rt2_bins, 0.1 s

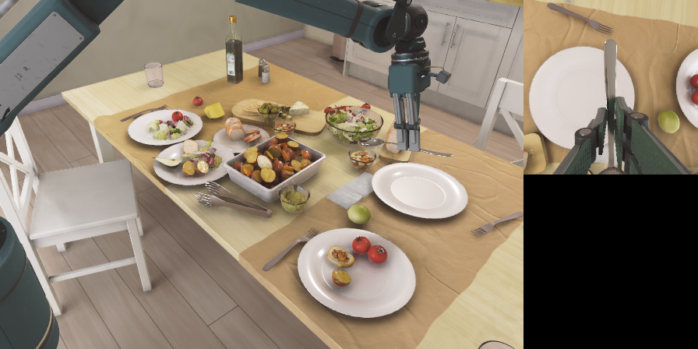R 860 -721 186, -16 -25 -96, -97 21 11, 12. Camera -167 -861 756, 70 41 -58, 51 -86 0

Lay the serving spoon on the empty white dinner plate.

0 132 114 120 135 127 128 242
